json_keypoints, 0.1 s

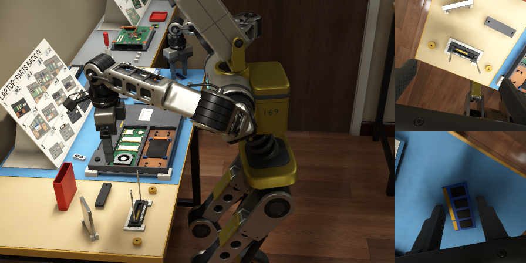R 193 -553 12, 0 0 -100, -86 -51 0, 42. L 380 302 270, 0 0 -100, 0 -100 0, 110. Base. Camera 206 1460 1054, -3 -83 -55, -100 6 -3
{"right": {"points": [192.8, -552.7, 132.0, 219.9, -537.2, 12.0, 166.2, -569.2, 12.0]}, "left": {"points": [380.3, 302.4, 390.1, 380.5, 237.4, 270.1, 380.3, 367.4, 270.0]}, "base": [0.0, 0.0, 0.000]}

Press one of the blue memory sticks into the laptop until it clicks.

{"right": {"points": [192.5, -552.7, 131.6, 219.6, -537.1, 11.6, 166.0, -569.1, 11.6]}, "left": {"points": [380.4, 302.2, 390.0, 380.6, 237.2, 270.0, 380.4, 367.2, 270.0]}, "base": [-0.1, 0.0, 0.000]}
